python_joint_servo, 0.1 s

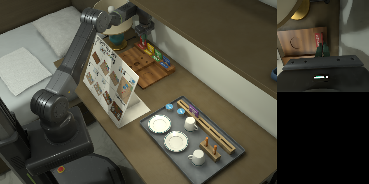R joints -37 72 29 11 74 113, 674 443 86, -4 20 -98, 98 21 0, 3. Torso joints 451. Base. Camera 187 -904 1126, 20 66 -72, 92 -38 -10
arm.servo_j([-0.654, 1.249, 0.509, 0.193, 1.295, 1.964])
arm.gripper.move(0.003)
torso.move(0.451)
base.move(0.000, 0.000, 0.000)

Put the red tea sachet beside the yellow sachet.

arm.servo_j([-0.654, 1.254, 0.513, 0.193, 1.285, 1.962])
arm.gripper.move(0.000)
